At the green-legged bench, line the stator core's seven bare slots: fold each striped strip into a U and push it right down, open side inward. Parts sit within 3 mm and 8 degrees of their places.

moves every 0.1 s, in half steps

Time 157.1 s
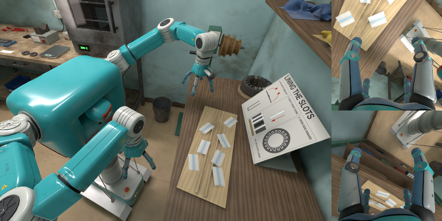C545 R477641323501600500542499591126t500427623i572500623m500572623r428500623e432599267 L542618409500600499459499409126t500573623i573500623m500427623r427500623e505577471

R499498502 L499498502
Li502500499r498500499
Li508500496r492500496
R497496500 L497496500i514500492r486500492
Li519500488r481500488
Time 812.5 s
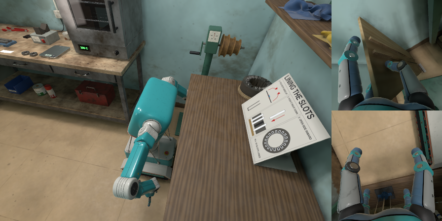C545 R477814346476597506593521529126t500427623i572500623m500572623r428500623e460700318 L672778549577563507502509400003t500504622i575500622m500487623r414500617e560756557

L499486502
hold
hold
hold
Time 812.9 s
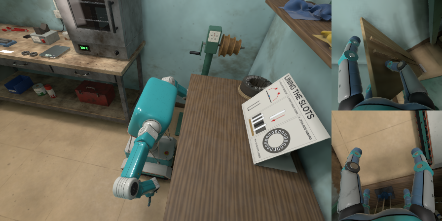C545 R477814346476597506593521529126t500427623i572500623m500572623r428500623e460700318 L672777549578563507502509400003t500504622i575500622m500487623r415500617e560755557

L496494499500500500500
L494494501500500503500
L494496501501500506500t500479483m500536468
L493496502501500508500
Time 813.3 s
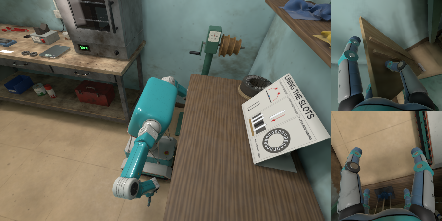C545 R477814346476597506593521529126t500427623i572500623m500572623r428500623e460700318 L672777549576565507501509400003t500504622i575500622m500487623r415500618e561755557

L490498500501502511500
L489500501500504513500
L492500501500508510500
L495502503501512506500
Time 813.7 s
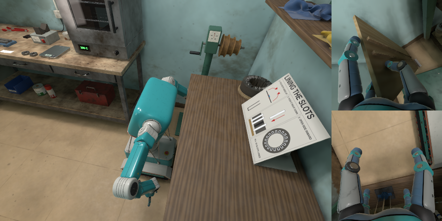C545 R477814346476597506593521529126t500427623i572500623m500572623r428500623e460701318 L670778549571570504497509400003t500504622i575500622m500487623r416500618e562753558

L496502502500514503500
L496502502500514500500
L499502502500514500500
L499500502500514500500
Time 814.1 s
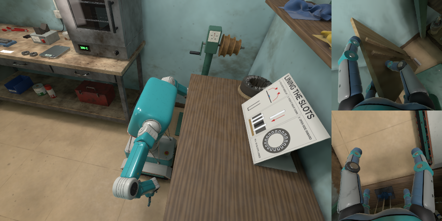C545 R477814346476597506593521529126t500427623i572500623m500572623r428500623e460701318 L669778549570571497487509401003t500504622i575500622m500488623r416500618e561753561

L500502500499510494500
L500502500498504490500
L498502499497502487500
L498502499499502489500
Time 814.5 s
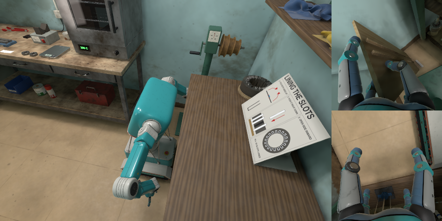C545 R477814346476597506593521529126t500427623i572500623m500572623r428500623e460701318 L669778549574567493483509402003t500505622i575500622m500488622r414500617e559754562

L500502500499502492500
L502502501498500493500
L500502500
hold
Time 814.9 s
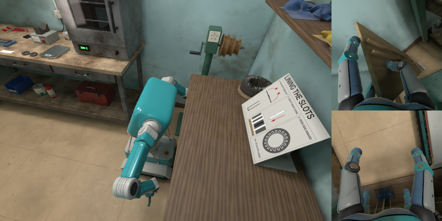C545 R477814346476597506593521529126t500427623i572500623m500572623r428500623e460701318 L669778550577564493483509402003t500505622i575500622m500488622r412500615e557755563

hold
L503500500
L503498500
L502494501
L502492501
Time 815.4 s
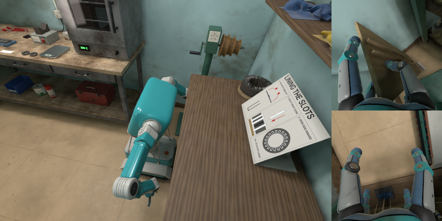C545 R477814346476597506593521529126t500427623i572500623m500572623r428500623e460701318 L669778550576564493483509402003t500505622i575500622m500488622r412500615e558755563

L503490500498498496500
L504486501498496496500
L506486499501494496500
L507486498501494496500
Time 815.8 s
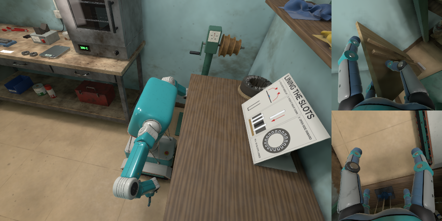C545 R477814346476597506593521529126t500427623i572500623m500572623r428500623e460700318 L670777550577564495486509401003t500505622i575500622m500488623r412500615e558755562

L505486497500494497500
L504488498498492496500
L504488498501492496500
L504488498501492496500
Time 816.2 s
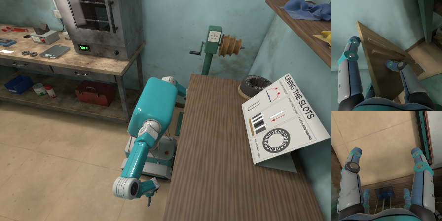C545 R477814346476597506593521529126t500427623i572500623m500572623r428500623e460700318 L672777549577563499491509401003t500505622i575500622m500488623r412500615e559755559

L504490498500494497500
L501494498500494497500
L501492498
L501490498500498497500
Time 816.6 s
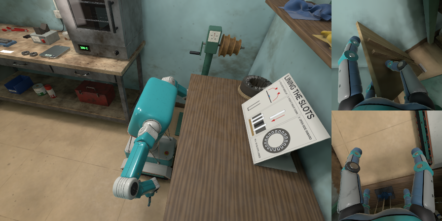C545 R477814346476597506593521529126t500427623i572500623m500572623r428500623e460700318 L673777549578563502495509400003t500505622i575500622m500488623r412500615e560755558

hold
hold
hold
hold
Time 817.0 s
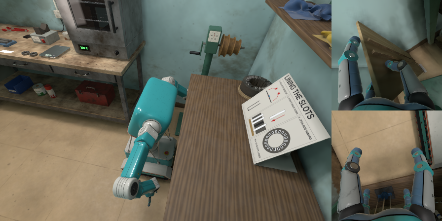C545 R477814346476597506593521529126t500427623i572500623m500572623r428500623e460700318 L673776549578563502496508400003t500505622i575500622m500488623r412500615e561755557

L497492497
L498492496
L497494495
L498492493
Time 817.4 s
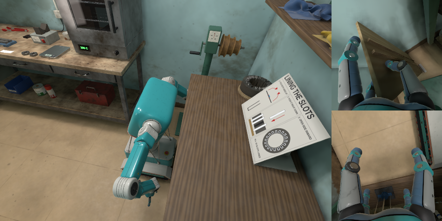C545 R477814346476597506593521529126t500427623i572500623m500572623r428500623e460701318 L673776549578563502495509400003t500505622i575500622m500488623r412500615e561755557

L498492493
L498492490
L496492489
L496492489
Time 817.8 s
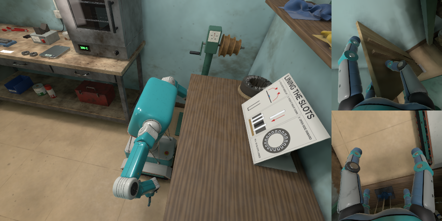C545 R477814346476597506593521529126t500427623i572500623m500572623r428500623e460701318 L673776547578563502495509400003t500505622i575500622m500488623r412500615e561756556

L493492489500498497500
L491492490
L488492493500496497500
L487492497
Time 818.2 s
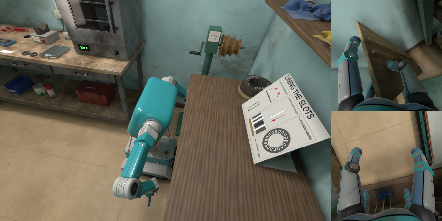C545 R477814346476597506593521529126t500427623i572500623m500572623r428500623e460701318 L671776544578563503497508400003t500505622i575500622m500488623r412500615e560757555

L486492498501496498500
L484492497501496498500
L485494496500496497500
L486494498500496497500e491506505
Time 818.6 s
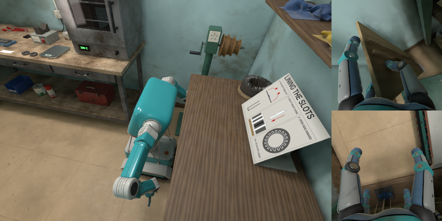C545 R477814346476597506593521529126t500427623i572500623m500572623r428500623e460701318 L669776544577563505500508400003t500505622i575500622m500488623r412500615e558759555

L486492498501496496500e493506505
L486492498501496496500
L484494497500496497500
L484492497501496498500
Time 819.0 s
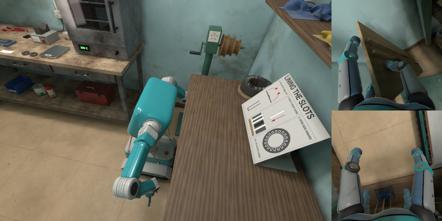C545 R477814346476597506593521529126t500427623i572500623m500572623r428500623e460701318 L666776544578563508503508400003t500505622i575500622m500488623r412500615e556760555

L486490498501496498500
L486492498500494497500
L486492498500494497500
L486494498
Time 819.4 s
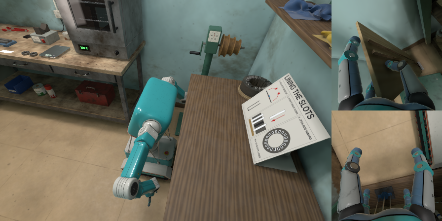C545 R477814346476597506593521529126t500427623i572500623m500572623r428500623e460701318 L663776543577563511507509401003t500505622i575500622m500488623r412500615e554762554

L486492498500496497500
L486492498500496497500
L488492498501496498500
L488492498
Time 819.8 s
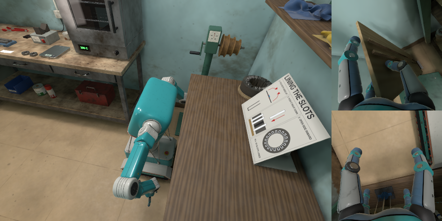C545 R477814346476597506593521529126t500427623i572500623m500572623r428500623e460701318 L661776543577563513509508401003t500505622i575500622m500488623r412500615e552763554

L488492498500498497500
L492492501501498496500
L493492499
L494492498501498498500
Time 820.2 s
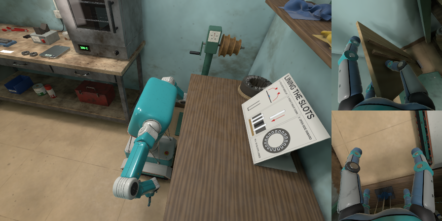C545 R477814346476597506593521529126t500427623i572500623m500572623r428500623e460701318 L659776543577563514511509401003t500505622i575500622m500488623r412500615e551764554

hold
hold
L497494500
L497492500t500479484m500536467
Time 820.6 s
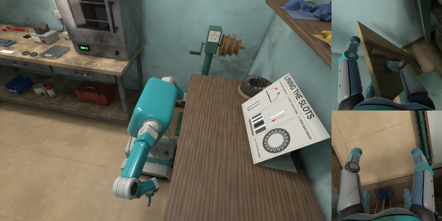C545 R477814346476597506593521529126t500427623i572500623m500572623r428500623e460701318 L659776543576563514511509401003t500505622i575500622m500488623r412500615e551764553

hold
hold
L499492502
L497492503
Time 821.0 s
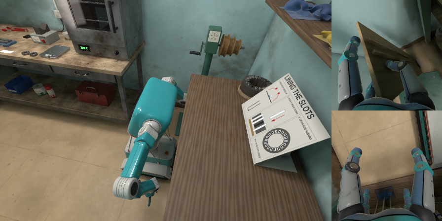C545 R477814346476597506593521529126t500427623i572500623m500572623r428500623e460701318 L659776543576563514511509401003t500505622i575500622m500488622r412500615e551764553

L499492504501502496500
L499492507
L502492510500502497500
L502492510500504497500
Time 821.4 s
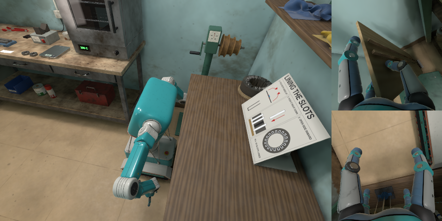C545 R477814346476597506593521529126t500427623i572500623m500572623r428500623e460701318 L659776544577563514510509401003t500505622i575500622m500488622r412500615e551764555

L502492510501506496500
L505492507501508496500
L510494503501508496500
L514494499501506496500
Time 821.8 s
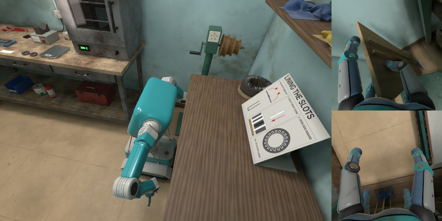C545 R477814346476597506593521529126t500427623i572500623m500572623r428500623e460701318 L661776546578562509505509401003t500505622i575500622m500488622r412500615e551763557

L515494497500506497500
L517492496
L517492496503504497500
L515494494501504496500
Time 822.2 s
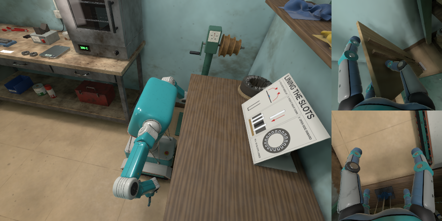C545 R477814346476597506593521529126t500427623i572500623m500572623r428500623e460701318 L665777545579562507502509400003t500505622i575500622m500488622r412500615e554761556

L515492497500504497500
L513492497500504497500
L510492498
L510494498501502496500
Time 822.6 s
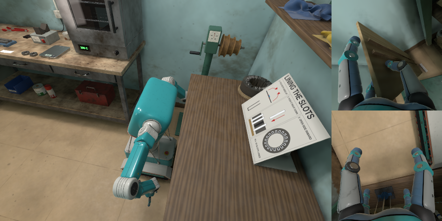C545 R477814346476597506593521529126t500427623i572500623m500572623r428500623e460701318 L668777544579561505499508400003t500505622i575500622m500488622r412500615e556760556

L510492498
L506492499500502497500
L503492500
L501494498
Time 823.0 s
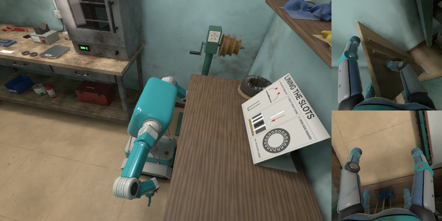C545 R477814346476597506593521529126t500427623i572500623m500572623r428500623e460701318 L670777544579561504498508400003t500505622i575500622m500488622r412500615e558759555

hold
hold
hold
hold
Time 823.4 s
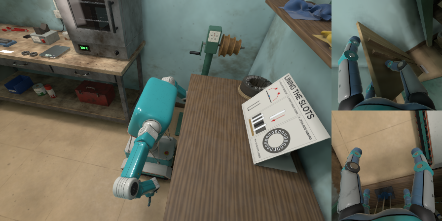C545 R477814346476597506593521529126t500427623i572500623m500572623r428500623e460701318 L670777544579561504498508400003t500505622i575500622m500488622r411500615e558759555

L498492499
L497492497
L497492495
L497492495
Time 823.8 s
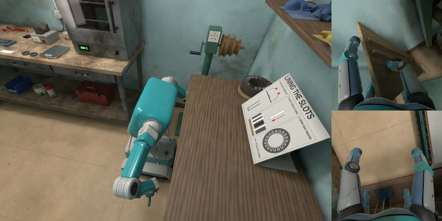C545 R477814346476597506593521529126t500427623i572500623m500572623r428500623e460701318 L670777543579561504498508400003t500505622i575500622m500488622r411500615e558759555

L497492495
L496492492
L495492491e500500503
L495492491
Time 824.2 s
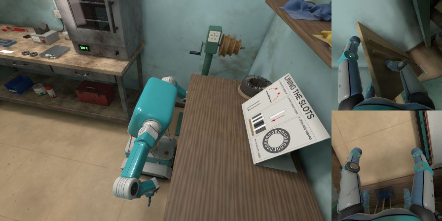C545 R477814346476597506593521529126t500427623i572500623m500572623r428500623e460701318 L670777541579561504498509400003t500505622i575500622m500488622r411500615e558759554

L494490492
L492492494
L491492495
L491494498
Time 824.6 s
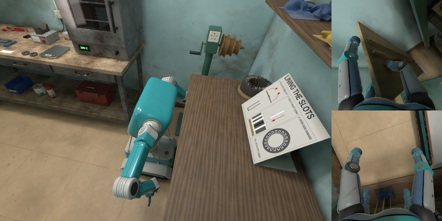C545 R477814346476597506593521529126t500427623i572500623m500572623r428500623e460701318 L668777540579561504498508400003t500505622i575500622m500488622r411500615e557759554

L491492498
L493492499
L493492499
L494492501
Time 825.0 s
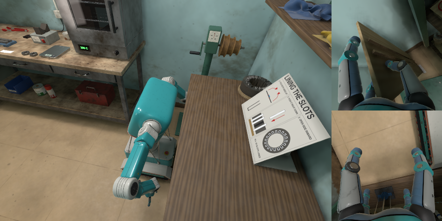C545 R477814346476597506593521529126t500427623i572500623m500572623r428500623e460701318 L667777540579561504498508400003t500505622i575500622m500488622r411500615e556760554

L494492501
hold
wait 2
L497492500
hold
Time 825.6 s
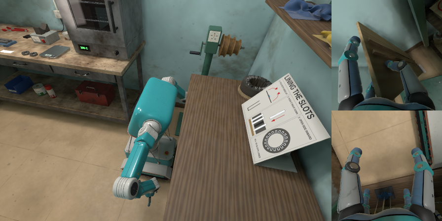C545 R477814346476597506593521529126t500427623i572500623m500572623r428500623e460701318 L667777540579561504498508400003t500505622i575500622m500488622r411500615e556760555

L494492501
L493492499
L490492500
L490492500
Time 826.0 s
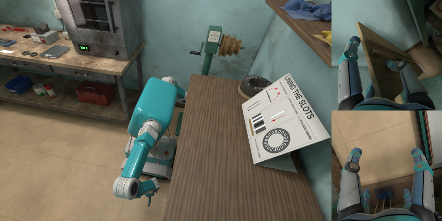C545 R477814346476597506593521529126t500427623i572500623m500572623r428500623e460701318 L666777540579561504498508400003t500505622i575500622m500488622r411500615e555761555

L490492500
L488492498
L486492498
L486494498
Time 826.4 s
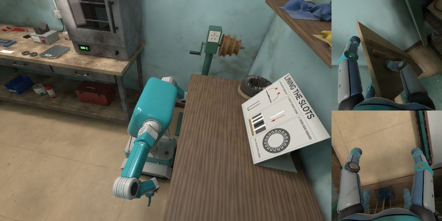C545 R477814346476597506593521529126t500427623i572500623m500572623r428500623e460701318 L664777540579561504498508400003t500505622i575500622m500488622r411500615e553762555

L486494498
L486492498
L486492498
L486492498
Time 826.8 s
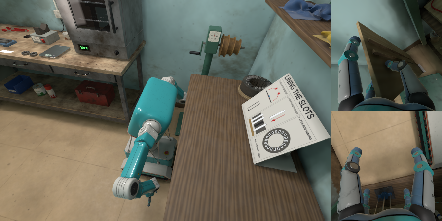C545 R477814346476597506593521529126t500427623i572500623m500572623r428500623e460701318 L661777539579561504498508400003t500505622i575500622m500488622r411500615e551763556

L486492498
L486492498
L484494500
L484494500
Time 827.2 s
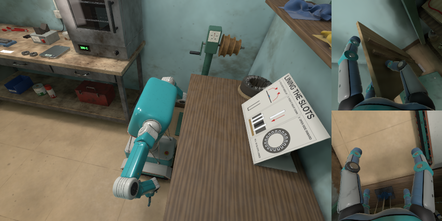C545 R477814346476597506593521529126t500427623i572500623m500572623r428500623e460701318 L658777539579561504498508400003t500505622i575500622m500488622r411500615e549764556

L486492498
L488492498
L490492500
L490492500
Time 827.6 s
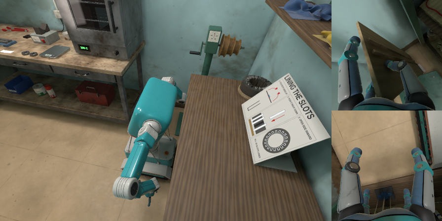C545 R477814346476597506593521529126t500427623i572500623m500572623r428500623e460701318 L656777539579561504498509400003t500505622i575500622m500488622r411500615e547765557

L492492501
L493492499
hold
L496492499
hold
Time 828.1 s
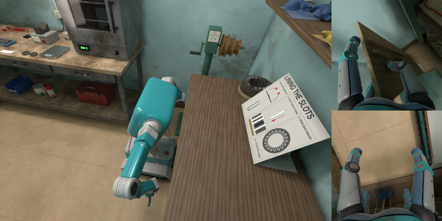C545 R477814346476597506593521529126t500427623i572500623m500572623r428500623e460701318 L655777539579561504498509400003t500505622i575500622m500488622r411500615e546766557

hold
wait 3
L496494499500502497500
L497494497500504497500
L497492497501504496500
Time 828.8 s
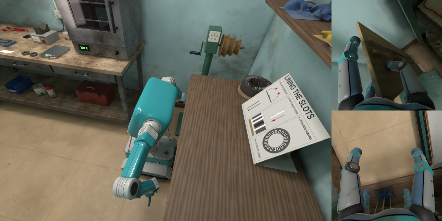C545 R477814346476597506593521529126t500427623i572500623m500572623r428500623e460701318 L655777539579561502497508400003t500505622i575500622m500488622r411500615e546766557

L495492496501506498500
L495492496501506498500
L494494498500506497500
L493494496500508497500
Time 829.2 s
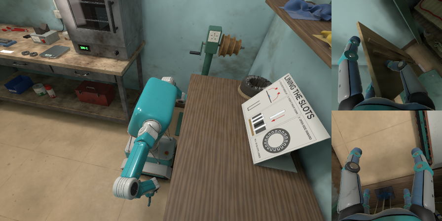C545 R477814346476597506593521529126t500427623i572500623m500572623r428500623e460701318 L654777538579561499493509401003t500505622i575500622m500488622r411500615e546766559

L494492498500510497500
L494492498500508497500
L494492501500508497500
L492492501500508497500
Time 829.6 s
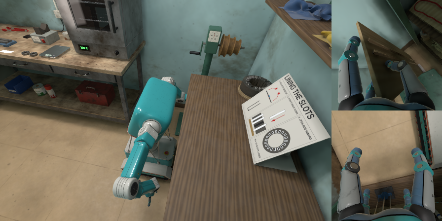C545 R477814346476597506593521529126t500427623i572500623m500572623r428500623e460701318 L653777537579561494486508401003t500505622i575500622m500488622r411500615e545765561

L492492504500508497500
L492492504500508497500
L492492504500510497500
L490492502501508498500
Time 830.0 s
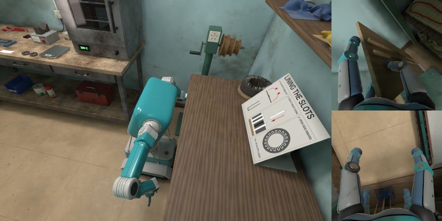C545 R477814346476597506593521529126t500427623i572500623m500572623r428500623e460701318 L652777538579561489480508402003t500505622i575500622m500488622r411500615e543764564

L492492504501508498500
L492494504500508497500
L491494505500506497500
L492492504501506498500
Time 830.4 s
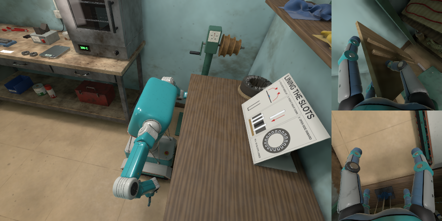C545 R477814346476597506593521529126t500427623i572500623m500572623r428500623e460701318 L650777538578560485475509404003t500505622i575500622m500488622r412500615e542764567

L495490503
L495494503500504500500
L493494502e498494512
hold
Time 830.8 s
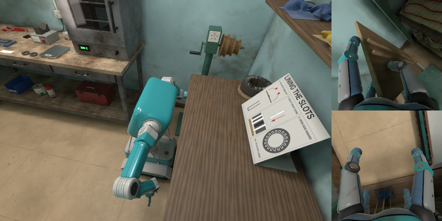C545 R477814346476597506593521529126t500427623i572500623m500572623r428500623e460701318 L650777539577561483472509404003t500505622i575500622m500488622r412500616e541762569

hold
hold
L496490502
hold
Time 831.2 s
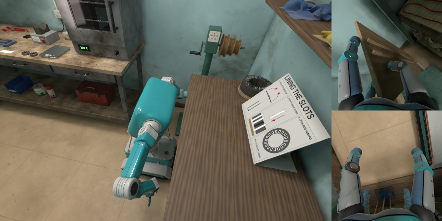C545 R477814346476597506593521529126t500427623i572500623m500572623r428500623e460701318 L649776539577561483472509404003t500505622i575500622m500488622r413500616e541762569

L496488502
L497488500
L494484501
L494484501
